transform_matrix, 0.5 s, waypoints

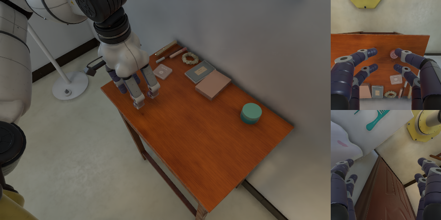R 345 -647 208, 0 0 -100, 0 100 0, 202, tips 29 -117 235, 29 116 235, -29 116 235, -29 -116 235. L 356 590 75, 2 1 -100, -58 82 0, 54, tips 30 40 234, 29 -40 234, -29 -40 235, -29 40 235. Camera 474 119 652, -4 55 -84, 99 -8 -9
right matrix: -1.000 0.000 0.001 0.345 0.000 1.000 0.001 -0.647 -0.001 0.001 -1.000 0.208; gripper: 0.202; thumb: 0.029 -0.117 0.235; index: 0.029 0.116 0.235; middle: -0.029 0.116 0.235; ring: -0.029 -0.116 0.235
left matrix: -0.817 -0.576 0.019 0.356 -0.576 0.818 0.011 0.590 -0.022 -0.002 -1.000 0.075; gripper: 0.054; thumb: 0.030 0.040 0.234; index: 0.029 -0.040 0.234; middle: -0.029 -0.040 0.235; ring: -0.029 0.040 0.235

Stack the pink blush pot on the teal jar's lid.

right matrix: -1.000 0.000 0.000 0.345 0.000 1.000 0.000 -0.647 0.000 0.000 -1.000 0.208
left matrix: -0.818 -0.576 0.002 0.314 -0.576 0.818 0.003 0.603 -0.003 0.002 -1.000 0.066; index: 0.029 -0.039 0.235; middle: -0.029 -0.041 0.234
